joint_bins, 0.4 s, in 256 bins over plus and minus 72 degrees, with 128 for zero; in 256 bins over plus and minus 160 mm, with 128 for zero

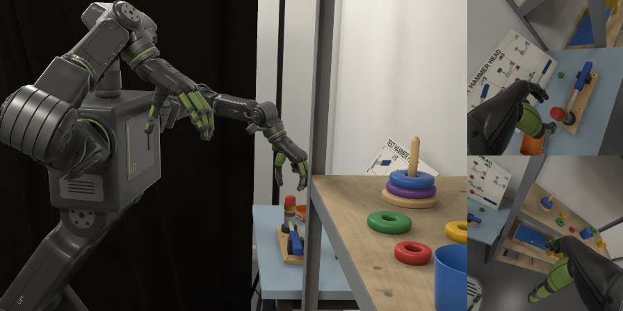R joints 133 63 -66 133 -67 109 -105, 269 -220 424, 0 0 -100, 100 -1 0, 96, tips 15 -12 123, 21 106 124, 4 106 125, -13 107 122, -28 104 102. L joints 69 86 -71 121 -103 53 -162, 426 335 159, 0 0 -100, -94 35 0, 51, tips 15 -14 124, 23 -79 125, 6 -80 125, -10 -40 66, -21 -39 60. Torso joints 411. Base. Camera 591 -1173 636, -21 94 -25, 98 22 1

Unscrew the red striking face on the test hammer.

128 128 128 128 128 128 128 255 128 128 128 128 128 128 128 128 128 128 128 128 128 128 128 126 128 127 128 126 125 128 135 128 128 128 128 128 128 128 128 128 128 128 128 128 128 128 128 128 128 128
